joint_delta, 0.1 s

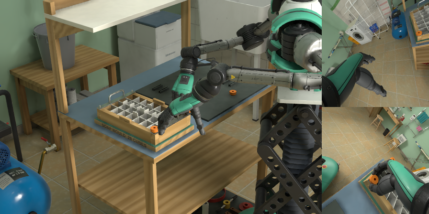R joints 40 32 -57 100 67 -65 -34, 405 -1 896, 0 -2 -100, 11 99 -2, 29, tips 15 25 124, 24 69 125, 6 69 125, -10 40 64, -22 39 58. L joints 88 119 -89 129 82 -50 13, 336 449 1069, 0 0 -100, -100 0 0, 96, tips 15 12 123, 21 -106 124, 4 -106 125, -13 -107 122, -28 -104 102. Torso joints 351. Base. Camera 88 1728 1833, 21 -86 -47, -97 -22 -3

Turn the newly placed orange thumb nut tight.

R578431474355668366164481t500504500i500496500m500495500r500500502l501499501 L500500500500501500499500 B500500500
